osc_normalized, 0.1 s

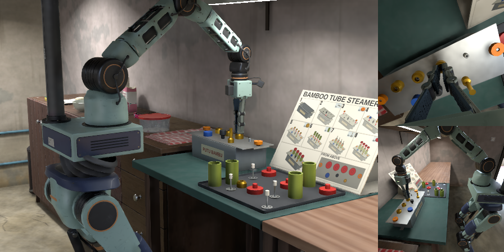R 609 100 910, 0 0 -100, -22 -98 0, 9. Base. Camera -650 -1540 1283, 53 83 -17, 84 -54 -1

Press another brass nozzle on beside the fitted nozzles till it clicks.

[0.000, 0.000, -0.015, 0.000, 0.000, 0.000, 0.86, 0.000, 0.000, 0.000]
